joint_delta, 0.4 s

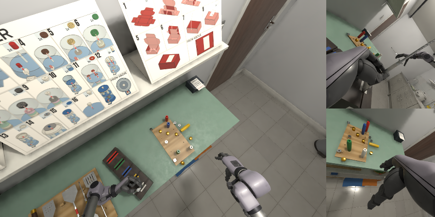R joints -50 28 132 10 -55 20, 195 -337 214, -21 0 -98, 98 3 -21, 96, tips 15 -12 123, 26 105 124, 5 106 125, -16 106 122, -40 102 103. L joints -17 17 62 114 -89 -43, 143 141 136, -41 -91 1, -91 41 1, 5, tips 15 -36 124, 21 -56 126, 5 -56 125, -12 -43 56, -28 -40 51. Torso joints 760. Base. Camera 222 -7 992, 44 -5 -90, -11 -99 0

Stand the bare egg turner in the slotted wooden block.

L500500501500500501503t500502500i500499500m500499500r500500500l500500500 B500500500
